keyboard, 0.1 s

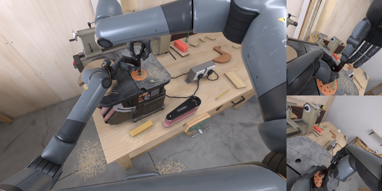R -21 367 487, 0 100 0, 86 0 50, 18, tips 17 29 124, 25 63 125, 6 63 125, -13 57 121. L -28 433 485, 93 35 11, 12 0 -99, 8, tips 17 -34 123, 25 -59 125, 6 -59 124, -13 -42 57. Base. Head -7 54. Camera 1580, 0 81 58, 100 0 0

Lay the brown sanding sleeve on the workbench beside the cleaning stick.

R> r1 q4 x17 L> x8
